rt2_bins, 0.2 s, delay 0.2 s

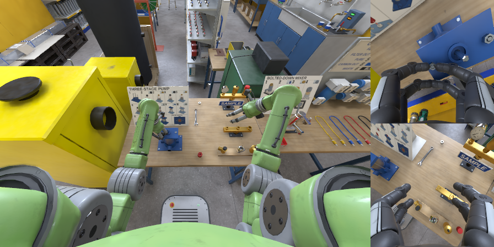R 532 -281 289, 41 28 -87, 57 -82 0, 86, tips 19 -51 147, 18 51 147, -18 51 147, -18 -50 147. L 483 165 141, 0 0 -100, -50 -87 0, 9, tips 19 12 130, 18 -12 130, -18 -5 128, -18 5 128. Base. Head 0 55. Camera 105 -1 808, 57 0 -82, 0 -100 0

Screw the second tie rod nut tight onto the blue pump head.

0 128 128 128 128 128 128 81 128 128 128 128 128 128 128 128 128 128 128 128 130 130 128 128 128 84 255 128 128 128 128 128 128 128 128 128 128 128 128 128 128 128 128 128
